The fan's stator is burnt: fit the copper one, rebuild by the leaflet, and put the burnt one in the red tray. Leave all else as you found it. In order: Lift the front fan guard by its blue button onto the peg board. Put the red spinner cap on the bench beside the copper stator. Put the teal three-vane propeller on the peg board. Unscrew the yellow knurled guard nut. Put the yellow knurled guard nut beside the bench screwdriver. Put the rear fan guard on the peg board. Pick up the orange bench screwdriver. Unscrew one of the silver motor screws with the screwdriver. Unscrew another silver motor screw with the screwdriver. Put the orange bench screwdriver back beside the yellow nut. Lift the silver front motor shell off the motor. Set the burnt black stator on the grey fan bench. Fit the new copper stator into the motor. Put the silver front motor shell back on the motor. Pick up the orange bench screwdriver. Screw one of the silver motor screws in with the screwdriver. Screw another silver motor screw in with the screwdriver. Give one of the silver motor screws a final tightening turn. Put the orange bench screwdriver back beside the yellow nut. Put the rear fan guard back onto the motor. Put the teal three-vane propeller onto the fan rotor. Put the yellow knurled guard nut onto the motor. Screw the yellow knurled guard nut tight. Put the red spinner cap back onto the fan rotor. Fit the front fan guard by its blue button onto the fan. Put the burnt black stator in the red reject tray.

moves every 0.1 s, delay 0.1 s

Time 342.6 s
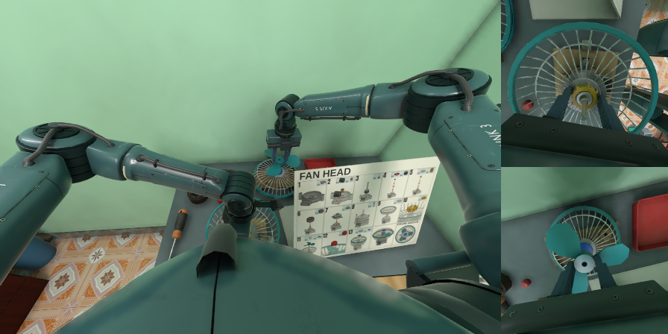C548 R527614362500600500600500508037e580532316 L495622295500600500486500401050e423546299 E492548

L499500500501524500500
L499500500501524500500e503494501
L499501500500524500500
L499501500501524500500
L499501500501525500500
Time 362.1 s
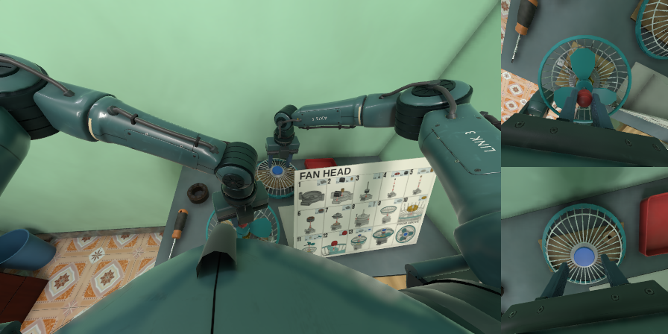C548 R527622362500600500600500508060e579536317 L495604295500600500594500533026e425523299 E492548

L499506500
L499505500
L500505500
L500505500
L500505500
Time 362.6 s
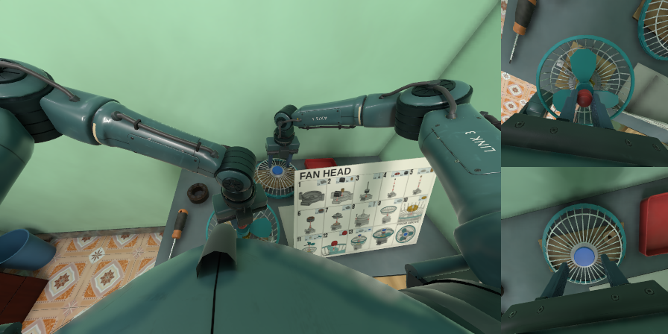C548 R527622362500600500600500508060e579536317 L495607295500600500594500533026e425525300 E492548

L500505500
L500505500
L500505500
L500505500
L500505500
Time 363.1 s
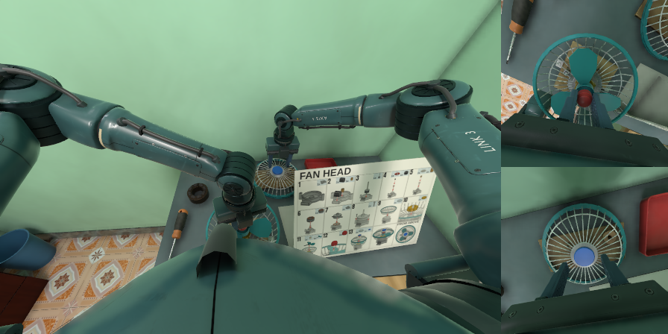C548 R527622362500600500600500508060e579536317 L495609295500600500594500533026e425526300 E492548

L500506500
L500506500
R500500501 L499508500
L500509500
R500501500 L500500500
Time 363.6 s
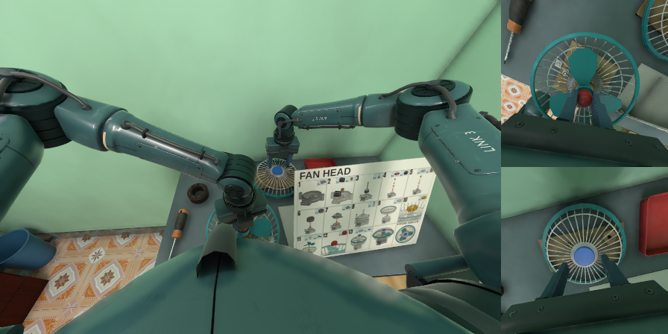C548 R527622363500600500600500508060e579536317 L495611296500600501594500533026e426527300 E492548

R500501500
hold
hold
hold
R500509500 L500499500
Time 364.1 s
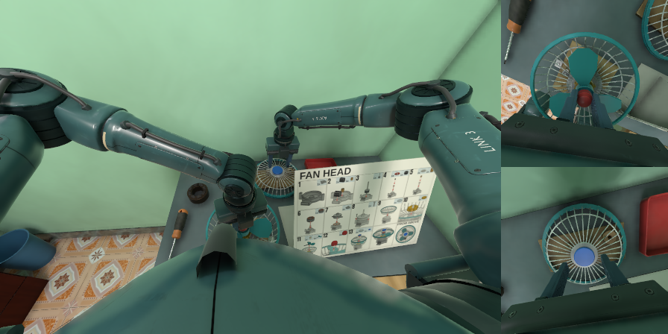C548 R527622362500600500600500508060e579536317 L495610295500600500594500533026e426527300 E492548

R500517500
R500518499
R500514500
R499508500
hold
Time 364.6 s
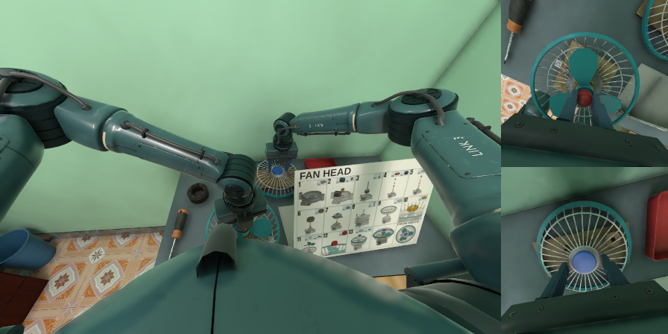C548 R527629362500600500600500508060e577540317 L495610295500600500594500533026e426527300 E492548

R500500500
hold
R500500500500500500460 L500498500500500500514
R500500500500500500460
R500500500500500500460 L500499500
R500500500500500500460
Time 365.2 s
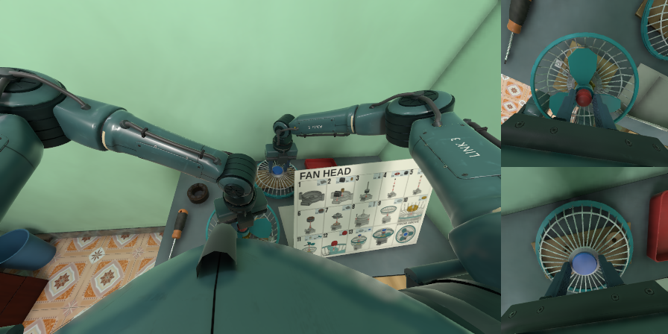C548 R527629362500600500600500508044e577541317 L495610295500600500594500533040e426527300 E492548

R500500500500500500490
R500500500500500500490
R500498500500500500490 L500498500
R500488500 L500488500
R500474500 L498476500
R500462500 L490466498
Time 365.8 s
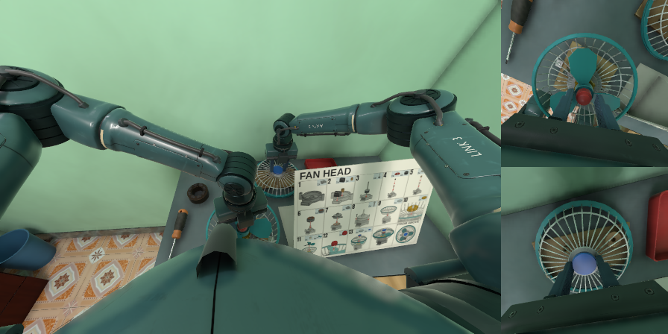C548 R527627362500600500600500508042e578539317 L495608295500600500594500533040e425526300 E492548

R500454500 L479465496
R499449500 L465477494e463483483
R498449499 L454493492e454490478
R492453494 L449501492
R484459487e497475497 L449503493
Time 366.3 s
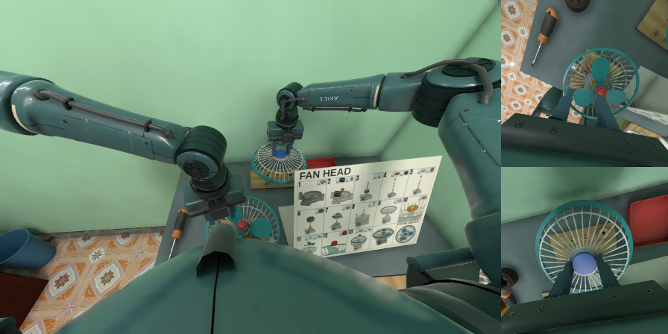C548 R527603362500600501600500508042e582527315 L480595293500600500594500533040e409517292 E492548

R473474479 L449504492
R465489472 L451504492
R462497468 L454504493
R462499466 L460503494
R465500463500500501500 L476501496
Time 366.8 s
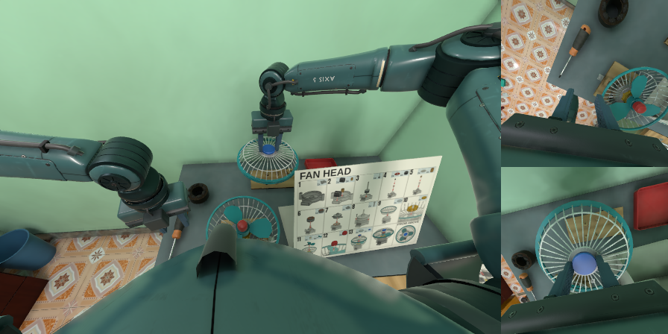C548 R512591349501600500600499508042e577518315 L453597289501600500594499533040e383520271 E492548

R470500460 L493500499
R476500457e486490500
R481500453
R487499451
R493499450
